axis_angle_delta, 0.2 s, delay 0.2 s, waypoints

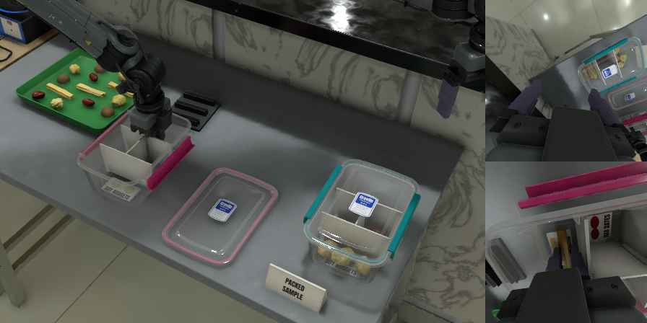R 61 -61 822, 0 0 -100, 66 -75 0, 20. L 446 458 1100, 0 0 -100, 0 -100 0, 94. Base. Camera 1132 -232 1778, -68 25 -69, 34 94 1

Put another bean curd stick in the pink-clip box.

right position: 0.0 0.0 3.3
left position: 0.0 0.0 0.0
base: 0.0 0.0 0.0
